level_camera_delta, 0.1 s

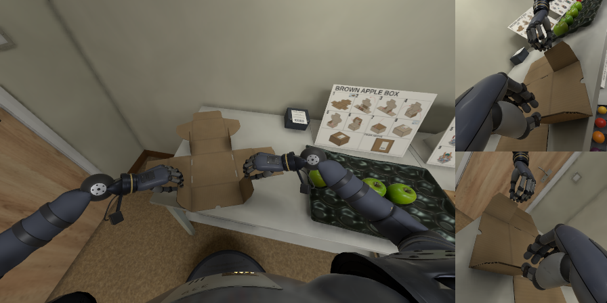R 91 513 304, -39 92 8, -90 -40 17, 6, tips 18 41 122, 22 62 126, 4 62 125, -13 63 122, -28 65 109. L -188 513 259, 35 92 19, -80 40 -44, 8, tips 18 -40 122, 21 -62 125, 4 -62 125, -12 -63 121, -28 -65 109. Camera 609, 0 77 64, 100 0 0

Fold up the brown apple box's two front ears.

R538522505501500511498t502501499i500500500m500500500l500500500 L464522494505500490495t503496498i500500500l500501500
